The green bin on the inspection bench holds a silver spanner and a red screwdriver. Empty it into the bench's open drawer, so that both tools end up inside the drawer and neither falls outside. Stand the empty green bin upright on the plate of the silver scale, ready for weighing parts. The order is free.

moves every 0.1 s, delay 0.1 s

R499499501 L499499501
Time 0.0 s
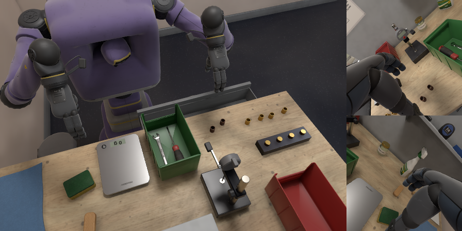C553 R429641350500600500531500405082t517489604i526592607m507592607e367648384 L533652404500600500470500595083t517511604i526408607m507408607e551665468

R499497501
R499492502e503497502 L499499501e499498503
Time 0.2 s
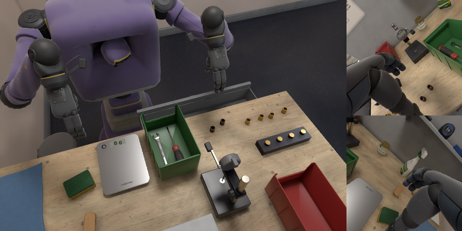C553 R429641350500600500531500405082t517489604i526592607m507592607e367648383 L533652404500600500470500595083t517511604i526408607m507408607e551665468

R499487502e504492504 Le498495507
R499484502e503488504 Le498494510
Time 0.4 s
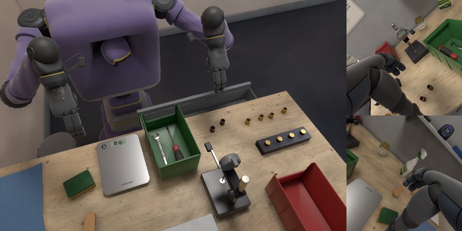C553 R429639350500600500531500405082t517489604i526592607m507592607e368647384 L533652403500600500470500595083t517511604i526408607m507408607e551664469

R499484501e503487504 Le497493510
R499485500e503488504 Le497493510
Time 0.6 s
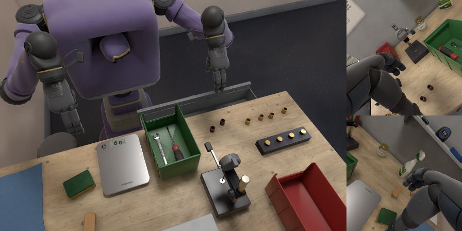C553 R429635350500600500531500405082t517489604i526592607m507592607e368645385 L533652404500600500470500595083t517511604i526408607m507408607e551663471

R499487500e502490504 Le498493508
R499491501e502494503 L499499501
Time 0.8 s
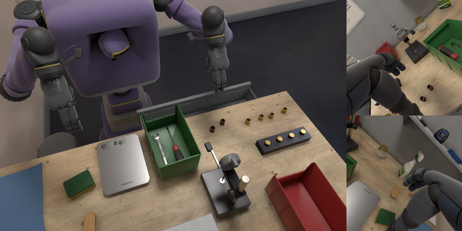C553 R429632350500600500531500405082t517489604i526592607m507592607e369642386 L533652404500600500470500595083t517511604i526408607m507408607e550661474

L499498501
hold
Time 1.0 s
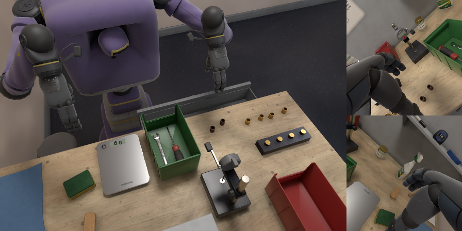C553 R429631350500600500531500405082t517489604i526592607m507592607e369640386 L533652404500600500470500595083t517511604i526408607m507408607e550660475

hold
hold
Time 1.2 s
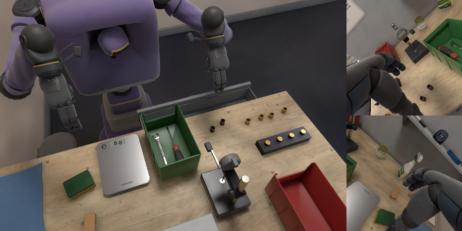C553 R429631350500600500531500405082t517489604i526592607m507592607e369640386 L533652404500600500470500595083t517511604i526408607m507408607e550660475

hold
L496500496500504499500t500496501i500505500m500505500e502496498
